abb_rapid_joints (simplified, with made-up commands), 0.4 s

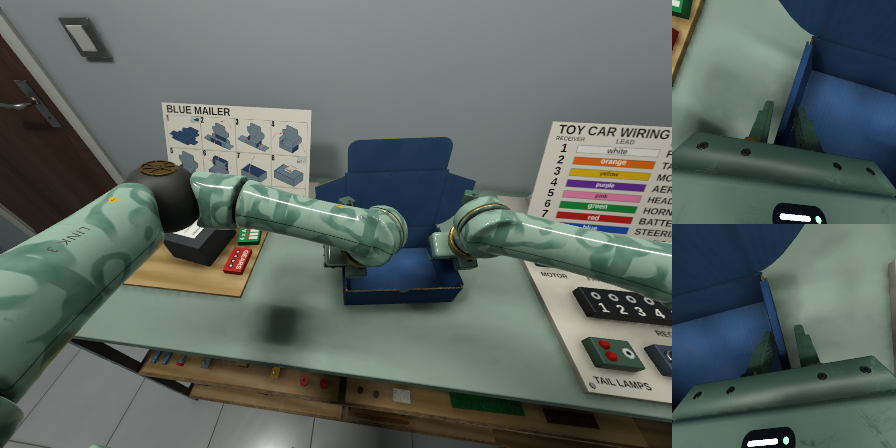R joints 84 42 -91 110 76 -94 93, 545 -191 866, 45 -8 -89, 11 -98 14, 30. L joints 91 11 -100 100 98 -118 145, 490 43 866, 37 26 -89, 26 -95 -17, 30. Torso joints 283. Base. Head 8 46. Camera 168 11 1320, 69 10 -72, 14 -99 0
T_ROB_R: MoveAbsJ [83.6,42.2,-90.7,109.8,76.1,-94.4,93.0], v10, fine, tool0;
T_ROB_R: g_MoveTo 30.1;
T_ROB_L: MoveAbsJ [90.8,10.6,-100.5,99.5,97.6,-117.9,144.6], v10, fine, tool0;
T_ROB_L: g_MoveTo 29.9;
Set_torso [283.4];
Set_base [0.0,0.0,0.0];
Set_head [8.2,45.7];

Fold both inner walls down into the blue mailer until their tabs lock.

T_ROB_R: MoveAbsJ [83.6,41.9,-90.8,109.8,76.1,-94.7,93.4], v10, fine, tool0;
T_ROB_R: g_MoveTo 29.9;
T_ROB_L: MoveAbsJ [90.8,10.0,-100.5,98.8,97.8,-118.1,144.5], v10, fine, tool0;
T_ROB_L: g_MoveTo 29.7;
